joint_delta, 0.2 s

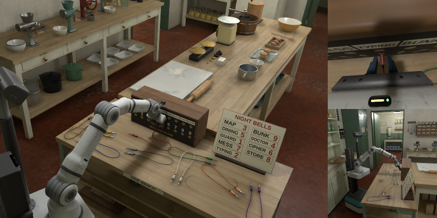R joints -17 43 73 4 35 -6, 785 229 82, 45 18 -87, 35 -94 -1, 27. Torso joints 390. Base. Camera -282 -1109 1297, 53 65 -54, 80 -60 6

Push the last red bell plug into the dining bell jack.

R501456539501502499500 B500500500
